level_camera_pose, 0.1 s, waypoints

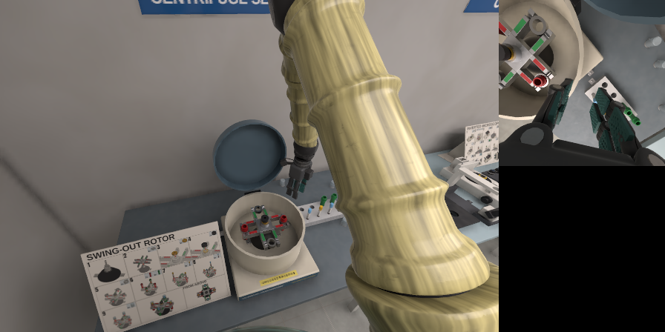R 200 615 617, -2 100 0, 68 1 73, 42. Base. Camera 854, 0 62 79, 100 0 0
R550654404498600500568501573042 B500500500

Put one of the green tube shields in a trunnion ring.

R567660412499600501578500562043
